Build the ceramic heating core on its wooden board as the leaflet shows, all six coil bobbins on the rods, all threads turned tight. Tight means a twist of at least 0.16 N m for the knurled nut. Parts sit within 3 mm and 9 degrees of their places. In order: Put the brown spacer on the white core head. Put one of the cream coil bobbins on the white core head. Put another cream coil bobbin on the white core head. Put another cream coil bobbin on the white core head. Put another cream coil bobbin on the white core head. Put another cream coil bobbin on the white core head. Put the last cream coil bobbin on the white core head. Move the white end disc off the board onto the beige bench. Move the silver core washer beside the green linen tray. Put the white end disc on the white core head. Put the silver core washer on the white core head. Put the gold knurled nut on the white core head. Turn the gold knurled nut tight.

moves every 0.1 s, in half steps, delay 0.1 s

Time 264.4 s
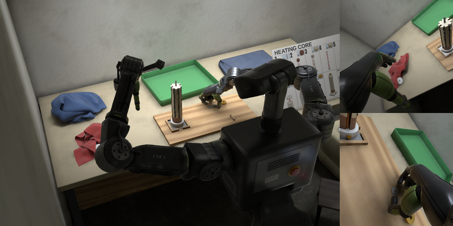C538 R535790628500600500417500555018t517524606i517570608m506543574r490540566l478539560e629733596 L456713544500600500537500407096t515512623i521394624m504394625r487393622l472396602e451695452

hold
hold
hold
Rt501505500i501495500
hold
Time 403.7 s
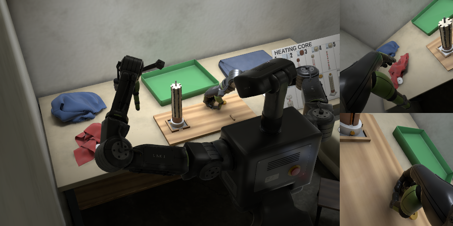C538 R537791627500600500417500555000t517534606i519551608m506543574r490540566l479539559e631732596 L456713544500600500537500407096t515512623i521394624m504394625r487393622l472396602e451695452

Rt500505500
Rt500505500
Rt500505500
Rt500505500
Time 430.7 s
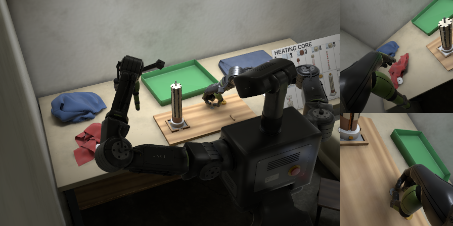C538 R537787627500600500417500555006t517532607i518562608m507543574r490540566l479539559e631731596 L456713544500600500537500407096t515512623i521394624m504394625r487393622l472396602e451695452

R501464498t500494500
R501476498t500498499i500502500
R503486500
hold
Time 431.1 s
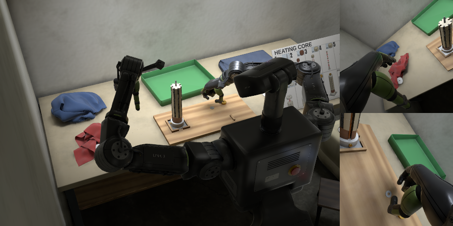C538 R537780627500600500417500555018t517524607i517570608m507543574r490540566l479539559e632727596 L456713543500600500537500407096t515512623i521394624m504394625r487393622l472396602e451695452

hold
hold
R503514500
R503532500
R502540497
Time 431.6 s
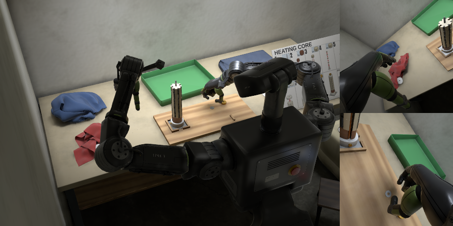C538 R537781627500600500417500555018t517524606i517570608m507543574r490540566l479539559e632727596 L456713543500600500537500407096t515512623i521394624m504394625r487393622l472396602e451695452

R502538497
R503530500
R503518500
R504508498
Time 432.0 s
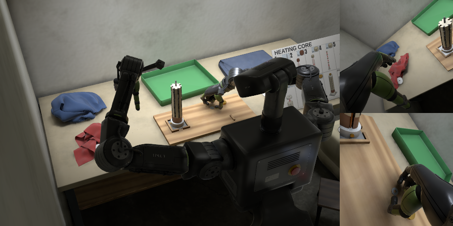C538 R537790627500600500417500555018t517524606i517570608m507543574r490540566l479539559e631732596 L456713544500600500537500407096t515512623i521394624m504394625r487393622l472396602e451695452

hold
R503498500
hold
Rt500505500i500495500
hold
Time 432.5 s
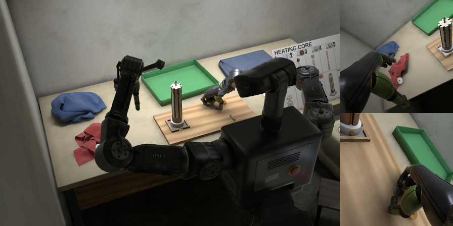C538 R537791627500600500417500555017t517524606i517569608m507543574r490540566l479539559e631732596 L456713544500600500537500407096t515512623i521394624m504394625r487393622l472396602e451695452

Ri500495500
Ri500495500
Rt500501500i500495500
Rt500501500i500495500
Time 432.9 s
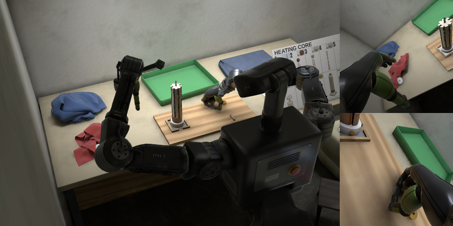C538 R537791627500600500417500555009t517529606i518563608m507543574r490540566l479539559e631732596 L456713544500600500537500407096t515512623i521394624m504394625r487393622l472396602e451695452

Rt501503500i501495500
Rt500504500i500495500
Rt500504500i501495500
Rt500504500i501495500
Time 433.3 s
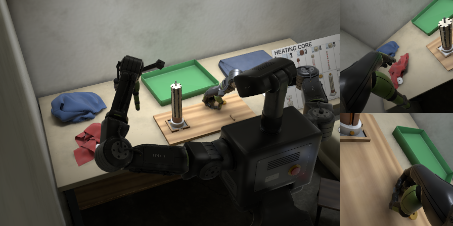C538 R537791627500600500417500555004t518532607i518558608m507543574r490540566l479539559e631732596 L456713544500600500537500407096t515512623i521394624m504394625r487393622l472396602e451695452

Rt500503500i501495500
Rt500503500i500495500
Rt500503500
Rt500503500
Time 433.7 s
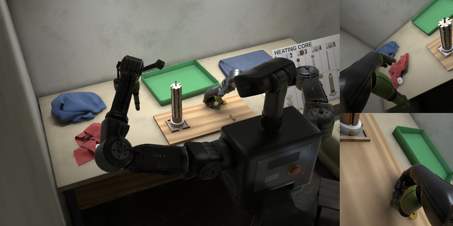C538 R537791627500600500417500555000t517536607i519552608m507543574r490540566l479539559e631732596 L456713544500600500537500407096t515512623i521394624m504394625r487393622l472396602e451695452

Rt500504500
Rt500505499
Rt500505499
Rt500502498i500498498m500500499r500500499
Ri501497498m500500497r500500497l500500498
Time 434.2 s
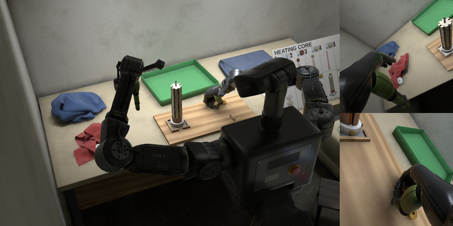C538 R537791627500600500417500555000t517540607i519552609m507543574r490540566l479539559e631732596 L456713544500600500537500407096t515512623i521394624m504394625r487393622l472396602e451695452

R501496498m500500498r500500498
R501486498t501498500i500502500
R501472498t500491501i498512500m500500501r500500501l501500501
R503464500t499486501i497518500m500500502r500500502l500500502
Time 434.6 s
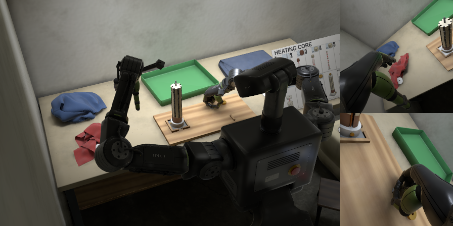C538 R537788627500600500417500555000t518537606i519554608m507543572r491540564l479539558e631731596 L456713544500600500537500407096t515512623i521394624m504394625r487393622l472396602e451695452

R503462500t500489500i498516500
R503464500t500491500l500500501
R503468500
R503480500e500484500 Le502500501
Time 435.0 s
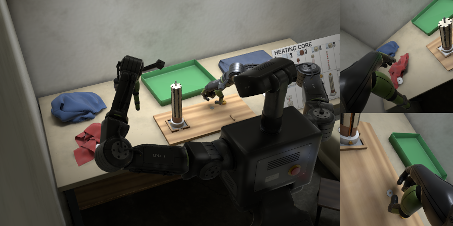C538 R537782627500600500417500555017t517525607i517570608m507543574r491540566l479539560e632729596 L456713544500600500537500407096t515512623i521394624m504394625r487393622l472396602e451695452

hold
hold
hold
R501514498
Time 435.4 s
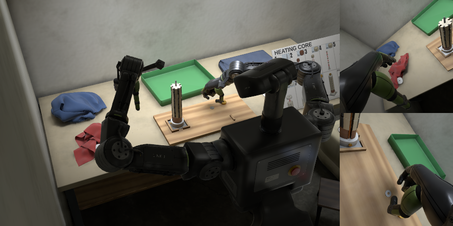C538 R537780627500600500417500555018t517523607i517570608m507543574r491540566l479539560e632727596 L456713544500600500537500407096t515512623i521394624m504394625r487393622l472396602e451695452

R501532498
R501540498
R503538500
R504530498
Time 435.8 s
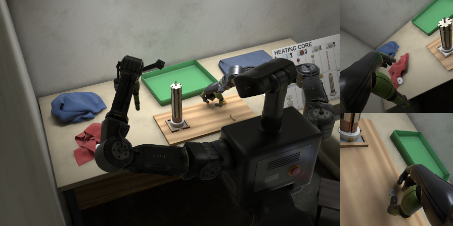C538 R537787627500600500417500555019t517523607i517570608m507543574r491540566l479539560e631730596 L456713544500600500537500407096t515512623i521394624m504394625r487393622l472396602e451695452

R504518498
R503508500
R503502500
hold
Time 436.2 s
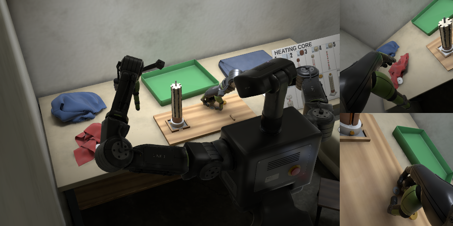C538 R537791627500600500417500555019t517523607i517570608m507543574r491540566l479539560e631732596 L456713543500600500537500407096t515512623i521394624m504394625r487393622l472396602e451695452

hold
Rt500505500i500495500
hold
Ri500495500
Rt500503500i501495500
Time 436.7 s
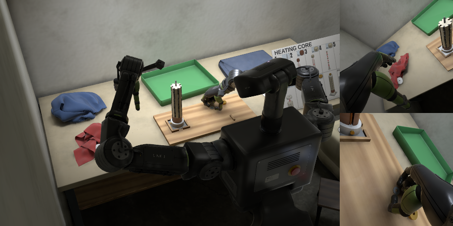C538 R537791627500600500417500555013t517527607i517566608m507543574r491540566l479539560e631732596 L456713544500600500537500407096t515512623i521394624m504394625r487393622l472396602e451695452

Ri501495500
Ri501495500
Rt500502500i500495500
Rt500503500i500495500
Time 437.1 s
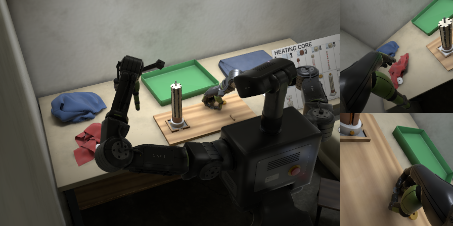C538 R537791627500600500417500555007t517530607i518560608m507543574r491540566l479539560e631732596 L456713544500600500537500407096t515512623i521394624m504394625r487393622l472396602e451695452

Rt500504500i500495500
Rt500504500i501495500
Rt500504500i501495500
Rt500504499
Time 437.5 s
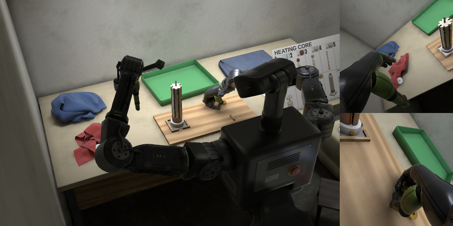C538 R537791627500600500417500555000t517534607i519554608m507543574r491540566l479539560e631732596 L456713544500600500537500407096t515512623i521394624m504394625r487393622l472396602e451695452

hold
Rt500503499
Rt500503500i500499500
Rt500504500
Rt500504500
Rt500502500
Rt500502498i500497498m500500499r500500499l500500499
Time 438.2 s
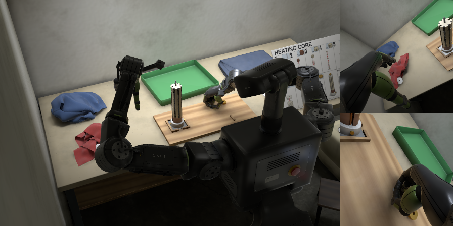C538 R537791627500600500417500555000t517540607i519552608m507543574r491540566l479539560e631732596 L456713544500600500537500407096t515512623i521394624m504394625r487393622l472396602e451695452

R501496498m500500498r500500498l500500498
R501486498t500498499i499502499l500500499
R501472498t500490501i499512500m499500500r499500500
R503464500t500486501i498516500m499500502r500500502l500500501
R503462500t500487500i498516500r500500502
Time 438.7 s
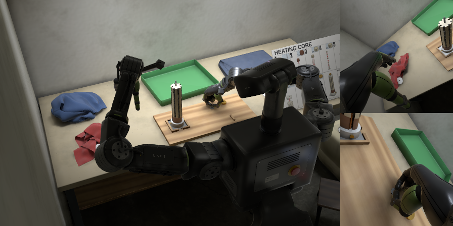C538 R537788627500600500417500555001t517535606i518558608m506543573r490540565l478539558e631731596 L456713544500600500537500407096t515512623i521394624m504394625r487393622l472396602e451695452

R503464500t500492500m500500501
R503468500e497478500
R503480500
R501492498
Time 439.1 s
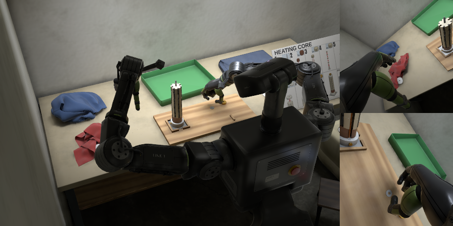C538 R537780627500600500417500555018t517524607i517570608m506543574r490540566l478539559e632727596 L456713544500600500537500407096t515512623i521394624m504394625r487393622l472396602e451694452

hold
hold
R503514500
R503530500
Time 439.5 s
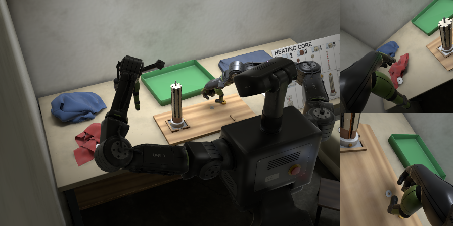C538 R537782627500600500417500555018t517524607i517570608m506543574r490540566l478539559e632727596 L456713543500600500537500407096t515512623i521394624m504394625r487393622l472396602e451694452

R503538500
R503536500
R504528498
R502518497
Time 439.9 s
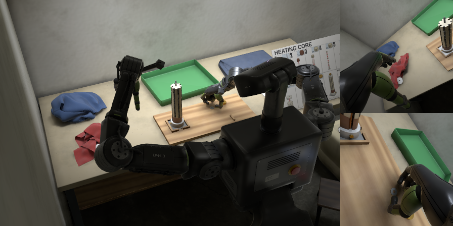C538 R537790627500600500417500555018t517524607i517570608m506543574r490540566l478539559e631731596 L456713544500600500537500407096t515512623i521394624m504394625r487393622l472396602e451694452

hold
R503502500
hold
hold
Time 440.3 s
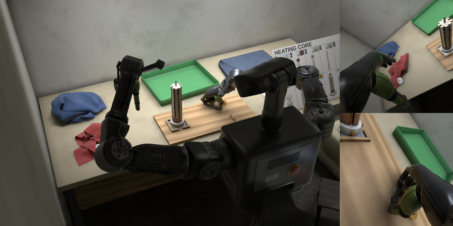C538 R537791627500600500417500555018t517524607i517570608m506543574r490540566l478539559e631732596 L456713544500600500537500407096t515512623i521394624m504394625r487393622l472396602e451694452

Rt500505500i500495500
hold
hold
Ri500495500
Ri500495500
